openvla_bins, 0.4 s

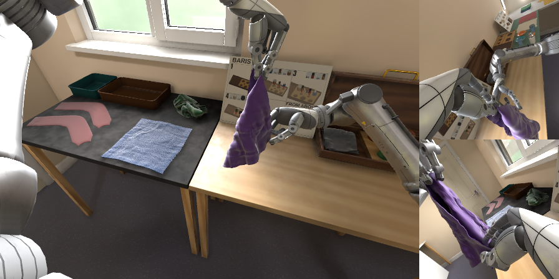R 163 -7 523, -70 67 -24, -67 -50 56, 15, tips 16 34 134, 26 66 135, 6 65 135, -11 43 71. L 110 -147 410, 2 78 63, -92 25 -29, 0, tips 18 -46 135, 28 -53 135, 4 -52 136, -11 -46 60. Base. Head 17 41. Camera 548, 0 -75 -66

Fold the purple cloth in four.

128 128 128 128 128 128 18 129 130 127 128 126 128 128 128 129 128 128 129 128 128 128 128 128 128 0 128 128 128 128 128 128 128 128 128 128 128 128 128 128 128 128 128
